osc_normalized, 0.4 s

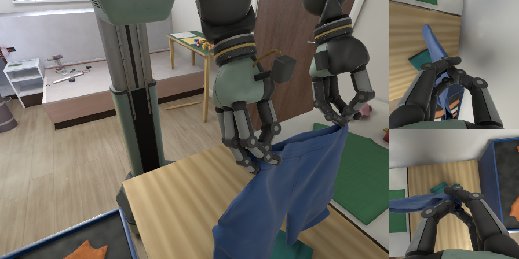R 782 -145 370, 53 -8 -84, -16 -99 0, 0, tips 0 3 141, 23 -10 141, 0 15 151, -23 -9 141. L 813 79 373, 53 -8 -84, 84 -12 54, 0, tips 0 -4 140, 23 4 141, 0 -17 149, -23 4 142. Base. Camera 910 -364 594, -65 48 -59, 60 80 0

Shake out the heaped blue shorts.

[-0.308, 0.051, -0.259, 0.000, 0.000, 0.000, 1.00, 0.000, 0.000, 0.000, 0.000, 0.000, 0.000, 0.000, 0.000, 0.000, 0.000, 0.000, 0.000, -0.309, 0.047, -0.257, 0.000, 0.000, 0.000, 1.00, 0.000, 0.000, 0.000, 0.000, 0.000, 0.000, 0.000, 0.000, 0.000, 0.000, 0.000, 0.000, 0.000, 0.000, 0.000]
